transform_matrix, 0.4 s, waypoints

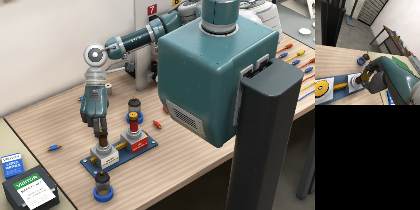R 422 40 140, -1 0 -100, -70 71 1, 16, tips 16 30 124, 25 61 125, 5 61 125, -10 40 59, -21 40 54. Base. Camera -480 708 1136, 55 -55 -63, -71 -71 1
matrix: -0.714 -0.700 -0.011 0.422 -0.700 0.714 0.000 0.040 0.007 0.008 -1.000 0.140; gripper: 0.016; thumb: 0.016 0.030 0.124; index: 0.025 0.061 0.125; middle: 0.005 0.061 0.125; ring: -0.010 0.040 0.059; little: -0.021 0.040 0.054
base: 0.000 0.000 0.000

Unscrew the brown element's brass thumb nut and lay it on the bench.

matrix: -0.044 -0.999 -0.003 0.423 -0.999 0.044 0.000 0.039 0.000 0.003 -1.000 0.138; gripper: 0.001; thumb: 0.016 0.052 0.117; index: 0.022 0.049 0.122; middle: 0.006 0.053 0.121; ring: -0.011 0.042 0.057; little: -0.021 0.041 0.051
